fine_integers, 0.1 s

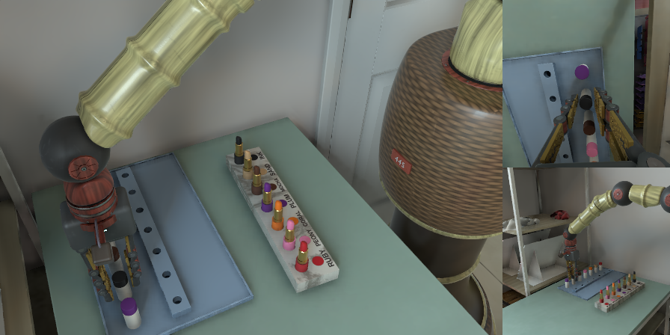R 809 51 834, -1 -1 -100, 100 -5 -1, 33. Base. Camera 798 549 1480, -31 -68 -67, -91 42 0
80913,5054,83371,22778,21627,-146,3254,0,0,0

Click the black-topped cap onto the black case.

80815,5083,82977,22761,21613,-105,0,7,6,1
